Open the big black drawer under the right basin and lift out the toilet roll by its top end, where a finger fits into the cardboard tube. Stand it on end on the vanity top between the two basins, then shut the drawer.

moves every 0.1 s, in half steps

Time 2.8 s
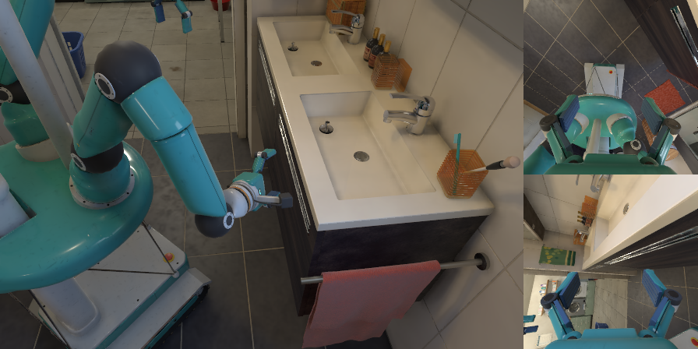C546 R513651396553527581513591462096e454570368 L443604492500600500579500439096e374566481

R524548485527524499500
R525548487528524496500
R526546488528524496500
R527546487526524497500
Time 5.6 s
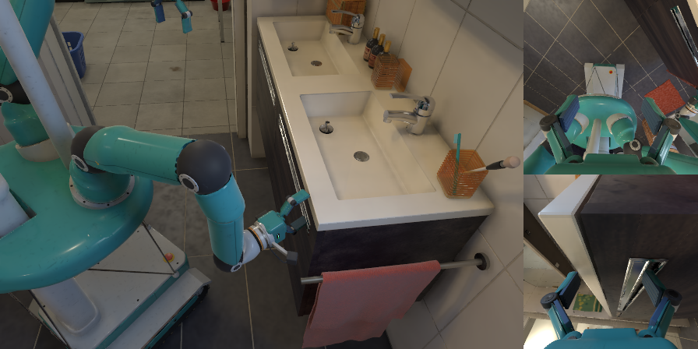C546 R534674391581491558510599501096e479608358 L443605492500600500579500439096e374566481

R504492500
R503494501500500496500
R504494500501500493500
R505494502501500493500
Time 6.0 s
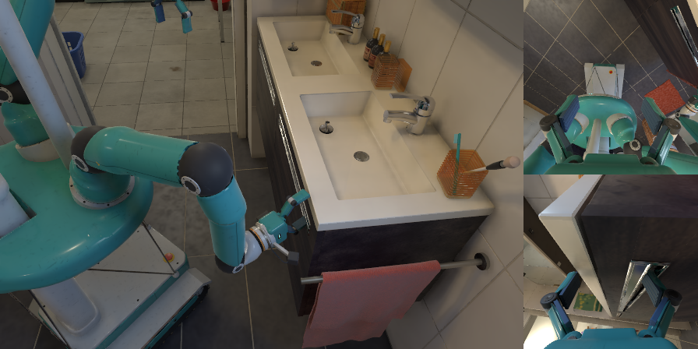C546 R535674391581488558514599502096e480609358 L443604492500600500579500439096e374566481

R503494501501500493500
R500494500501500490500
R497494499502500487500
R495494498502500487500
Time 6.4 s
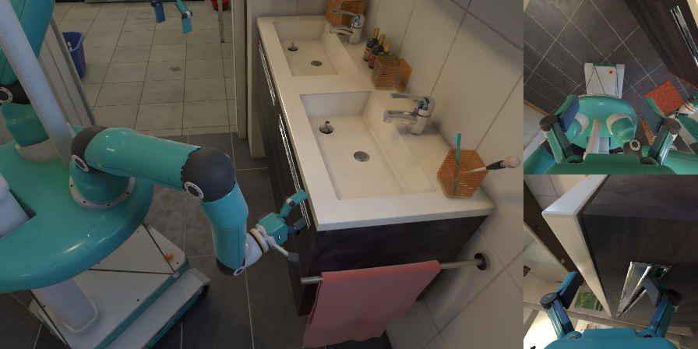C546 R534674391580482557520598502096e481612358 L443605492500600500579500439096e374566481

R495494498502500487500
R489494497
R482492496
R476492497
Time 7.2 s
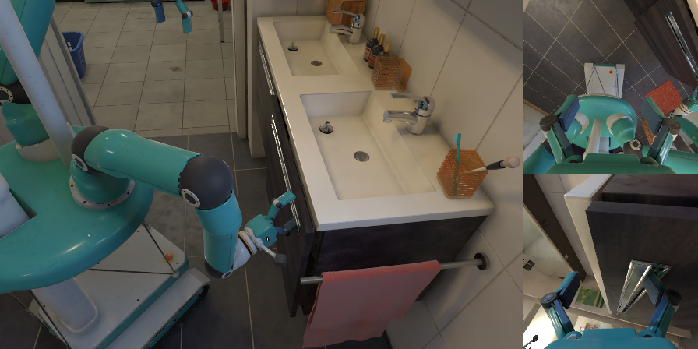C546 R526674390580479557524597502096e480614355 L443605492500600500579500439096e374566481

R426492490502498499500
R410492490
R402492487
R400494488503500501500
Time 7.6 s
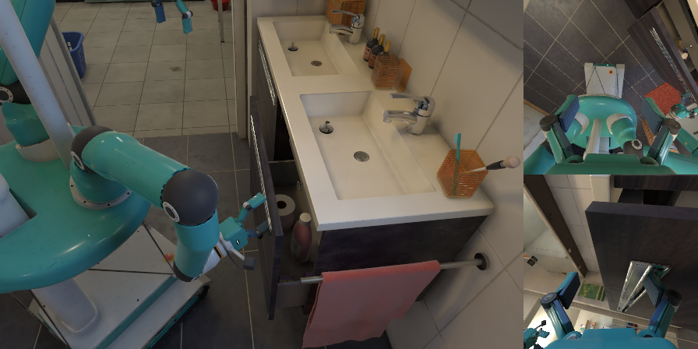C546 R509674388579480557523597502096e474615347 L443605492500600500579500439096e374566481

R402494487
R402494487
R402494487502498499500
R405494488
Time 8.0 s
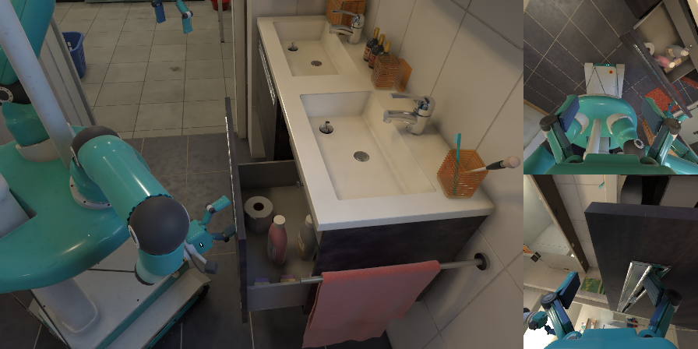C546 R486674385580481558522598502096e463618334 L443605492500600500579500439096e375566481

R412494489502500499500
R432494491
R454494495502500499500
R478494498
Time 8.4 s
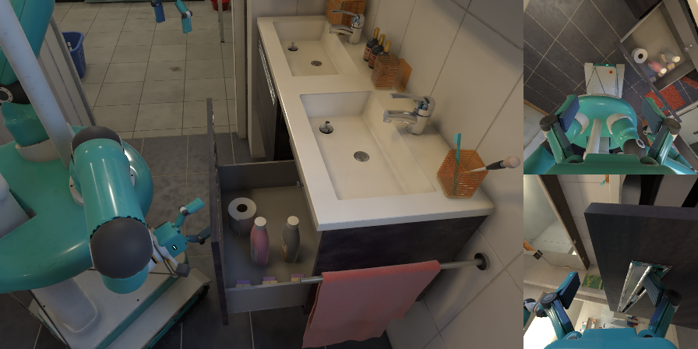C546 R472674383580482557521598502096e450621325 L443604492500600500579500439096e374566481

hold
hold
R501496502502498504500
R501496502501500506500
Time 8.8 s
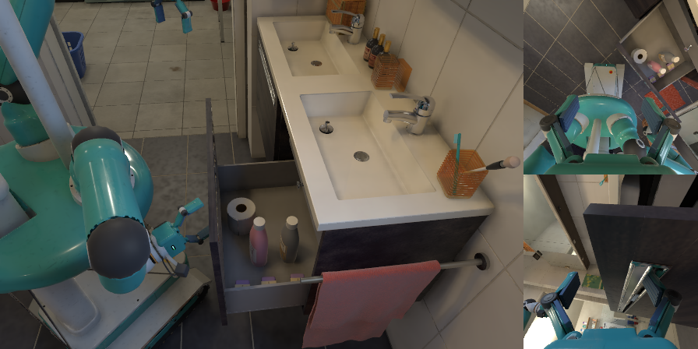C546 R472674383580483557520598502096e449620325 L443604492500600500579500439096e374566481

R501498502500500509500
R498498501500500509500
R496500500500498509500
R493500499500498509500
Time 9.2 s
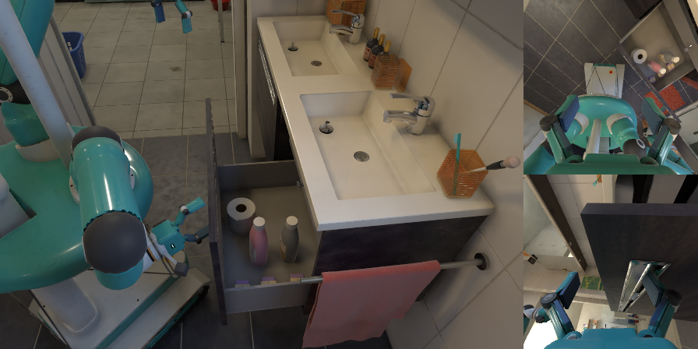C546 R472674383581488558513599502096e448617325 L443605492500600500579500439096e374566481

R483500498499500507500
R477500495498500505500
R478500485497492504500
R484498475496484505500
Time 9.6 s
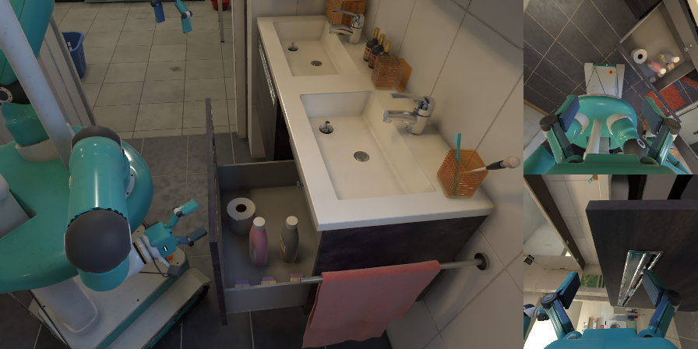C546 R468675381579493561508600501096e443614324 L443605492500600500579500439096e374566481

R492496468493474508500
R495492469492468511460
R496478484487468509460
R494464506480472509460
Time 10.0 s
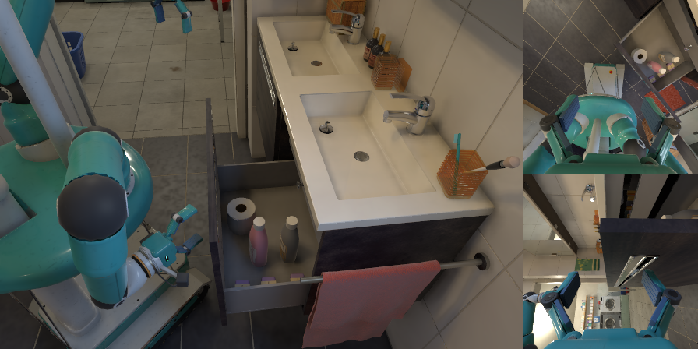C546 R466672376563504577502600493092e444601329 L443604492500600500579500439096e374566481

R494452522477474508500
R492446532476474506467
R494448535474472507500
R497450536474472507500
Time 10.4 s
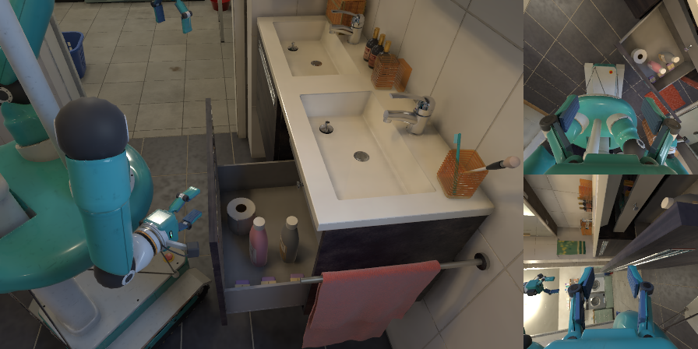C546 R465661383546524586499596474055e445579346 L443605492500600500579500439096e374566481

R500454538475474504500
R504462541474474503500
R508470541474474503500
R514476543474476503500
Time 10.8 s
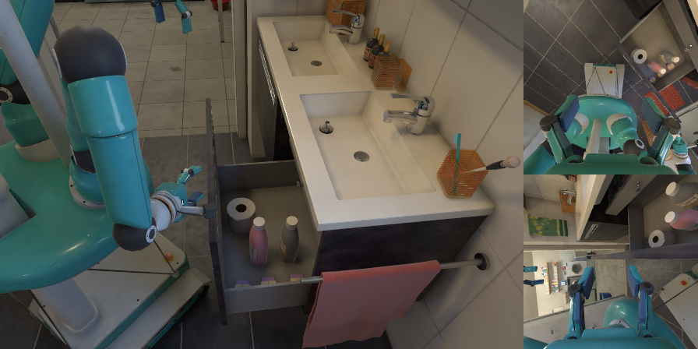C546 R466654392528542586504589455055e442564367 L443605492500600500579500439096e374566481

R520482546473476501500
R523488547472476499500
R526494547472476499500
R527500547472478499500
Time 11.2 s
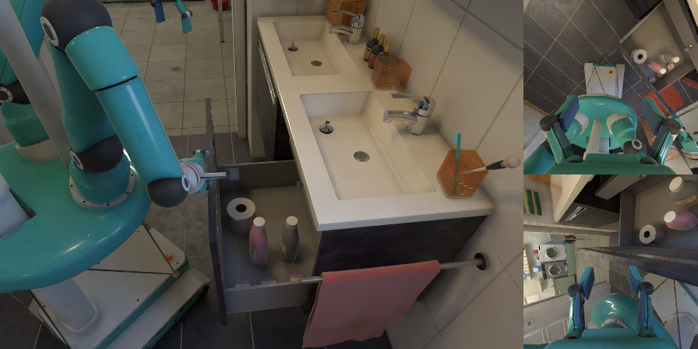C546 R472652403512560579514578439055e435557381 L443605492500600500579500439096e374566481

R528508548471476497500
R528514548473476496500
R529518550473476496500
R529522550473476496500
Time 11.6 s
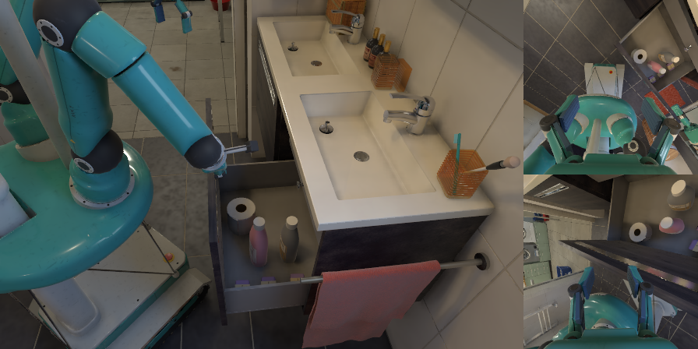C546 R478655414500576565528563427055e432556382 L443604492500600500579500439096e374566481

R530526552475476495500
R530530552474474494500
R529532550472474495500
R529532550474476494500
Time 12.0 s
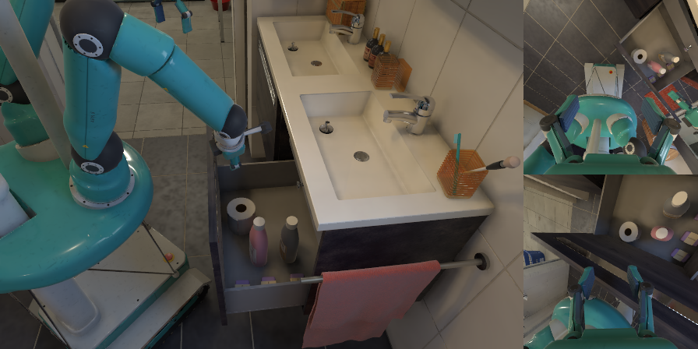C546 R484661424493586550543548424055e440558382 L443604492500600500579500439096e374566481

R530530552474476494500
R530530552473476492500
R530532555475476491500
R528532555475476491500
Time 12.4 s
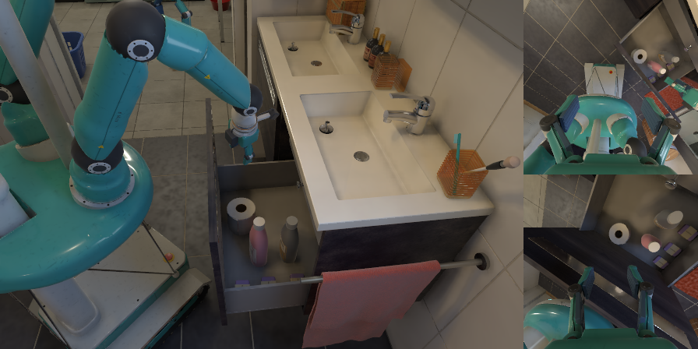C546 R491670437491596528562527426055e453563389 L443605492500600500579500439096e374566481

R525530555474478489500
R525530555473478487500
R521530552475478488500
R519526547478482489500
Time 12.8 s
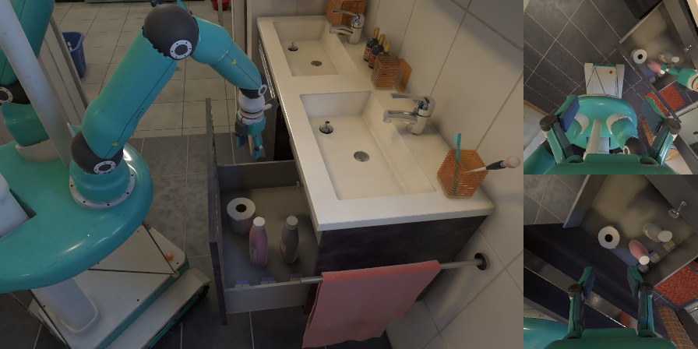C546 R496677450496600507575508434055e463569403 L443605492500600500579500439096e374566481

R515518535484486491500
R511512524489490492500
R504506512
hold
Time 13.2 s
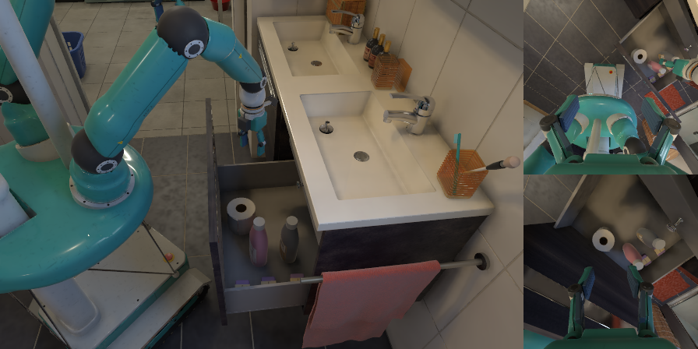C546 R498680454500600500579500439055e466573411 L443605492500600500579500439096e374566481

hold
hold
hold
R499514498500498500500
R498534496
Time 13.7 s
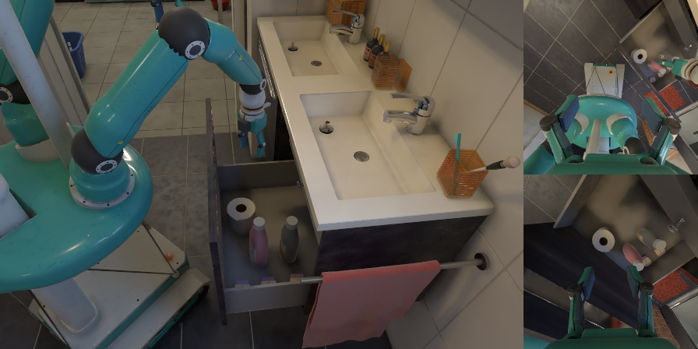C546 R498682454500600500579500439055e467574411 L443604492500600500579500439096e374566481

R497556495500498500500
R495572496500498500500
R494584494500496500500
R493592492
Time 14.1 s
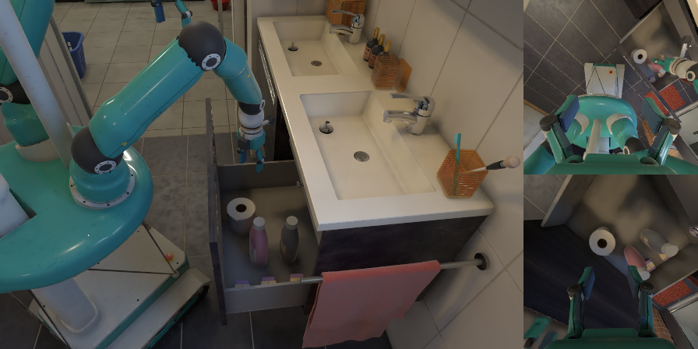C546 R497699453500600500581500441055e473582416 L443605492500600500579500439096e374566481

R493596492502496499500
R494594494
R494594494499496498500
R494594494499496498500
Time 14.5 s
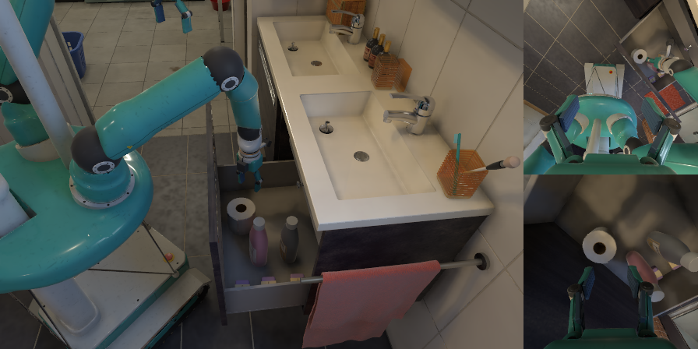C546 R496721452500600500582500443055e482596421 L443605492500600500579500439096e374566481

R497592495
R498588496502498499500
R499582498
R499574498
